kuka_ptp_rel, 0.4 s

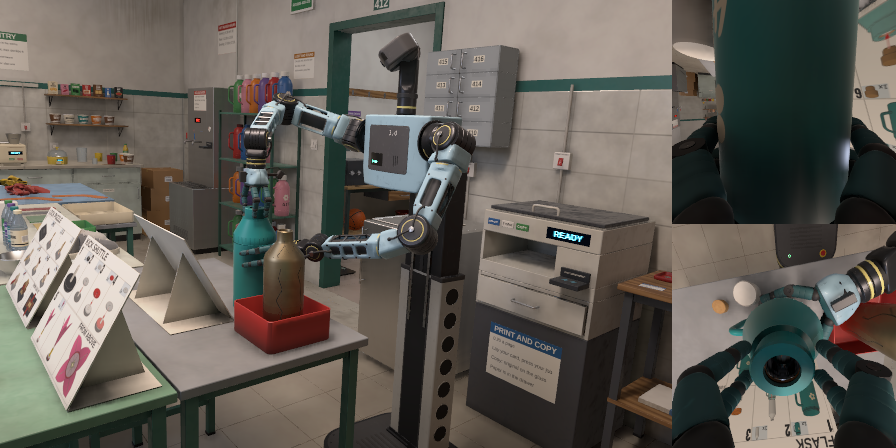R joints 115 41 -124 103 -74 70 147, 475 -183 310, 0 0 -100, 6 100 0, 66, tips 18 -41 131, 19 41 131, -19 41 131, -19 -42 131. L joints 24 10 -65 78 42 -5 -106, 469 -174 173, 49 -84 -25, 86 50 0, 112, tips 18 69 128, 19 -68 129, -19 -71 127, -19 72 127. Torso joints 861. Base. Camera 1124 1301 590, -53 -83 -19, -85 53 5

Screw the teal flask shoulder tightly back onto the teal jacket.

R: PTP_REL {A1 -2.13, A2 0.81, A3 2.73, A4 -0.33, A5 -1.46, A6 1.67, A7 -46.29}
L: PTP_REL {A1 -0.06, A2 0.01, A3 0.12, A4 0.14, A5 -0.06, A6 -0.15, A7 -0.01}
L: GRIP(106.7)
